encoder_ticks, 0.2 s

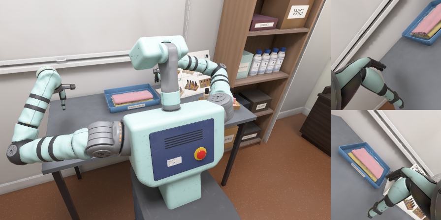R joints 98 60 -47 126 117 -131 129, 499 -112 215, 0 0 -100, 100 0 0, 81, tips 13 -11 103, 18 87 105, 3 89 105. L joints 41 69 13 117 108 -124 73, 521 373 184, 0 0 -100, -100 0 0, 81, tips 13 11 103, 18 -87 105, 3 -89 105. Torso joints 120. Base. Camera -396 251 707, 75 -34 -56, -39 -92 4
3162,2727,1511,3481,3376,557,3511,81,13,-11,103,18,87,105,3,89,105,2519,2837,2198,3381,3273,643,2878,81,13,11,103,18,-87,105,3,-89,105,120,0,0,2048

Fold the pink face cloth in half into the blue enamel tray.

done
